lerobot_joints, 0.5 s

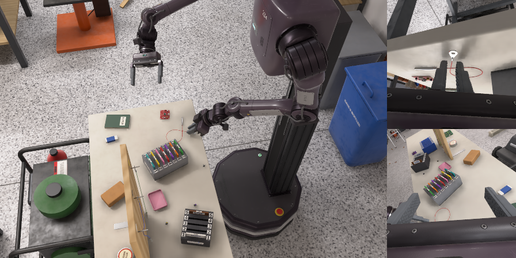R joints 34 47 -46 72 -56 31 -147, 531 -165 245, 18 89 -43, 92 -31 -25, 110. L joints -20 -7 -31 77 16 -21 -13, 368 -47 20, 58 -25 -77, 40 92 0, 14. Torso joints 944. Base. Camera 531 952 1398, -10 -58 -80, -98 18 -1
{"right_j1.pos": 33.5, "right_j2.pos": 47.3, "right_j3.pos": -46.0, "right_j4.pos": 71.7, "right_j5.pos": -56.3, "right_j6.pos": 31.0, "right_j7.pos": -147.2, "right_grip.pos": 100, "left_j1.pos": -20.2, "left_j2.pos": -7.3, "left_j3.pos": -30.8, "left_j4.pos": 77.2, "left_j5.pos": 16.1, "left_j6.pos": -21.2, "left_j7.pos": -13.4, "left_grip.pos": 13, "t1.pos": 944.3, "forward.pos": 0.0, "left.pos": 0.0, "turn_left.pos": 0.0}

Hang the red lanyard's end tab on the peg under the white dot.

{"right_j1.pos": 33.6, "right_j2.pos": 47.3, "right_j3.pos": -46.1, "right_j4.pos": 71.6, "right_j5.pos": -56.3, "right_j6.pos": 31.0, "right_j7.pos": -147.2, "right_grip.pos": 100, "left_j1.pos": -19.7, "left_j2.pos": -7.5, "left_j3.pos": -30.6, "left_j4.pos": 76.0, "left_j5.pos": 15.8, "left_j6.pos": -20.6, "left_j7.pos": -13.1, "left_grip.pos": 13, "t1.pos": 944.3, "forward.pos": 0.0, "left.pos": 0.0, "turn_left.pos": 0.0}
